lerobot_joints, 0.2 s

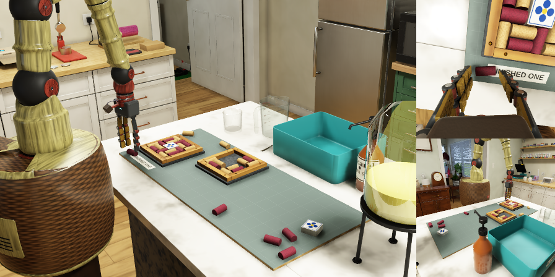R joints -4 9 47 108 0 17 16, 433 32 55, 0 0 -100, -20 -98 0, 56. Torso joints 385. Base. Camera -879 -1191 832, 76 51 -40, 54 -84 -5
{"j1.pos": -4.4, "j2.pos": 9.0, "j3.pos": 46.8, "j4.pos": 107.6, "j5.pos": 0.0, "j6.pos": 16.6, "j7.pos": 16.2, "grip.pos": 43, "t1.pos": 384.8, "forward.pos": 0.0, "left.pos": 0.0, "turn_left.pos": 0.0}

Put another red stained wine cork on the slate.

{"j1.pos": -4.5, "j2.pos": 9.8, "j3.pos": 47.5, "j4.pos": 107.1, "j5.pos": -0.7, "j6.pos": 15.0, "j7.pos": 16.6, "grip.pos": 31, "t1.pos": 384.8, "forward.pos": 0.0, "left.pos": -0.1, "turn_left.pos": 0.0}
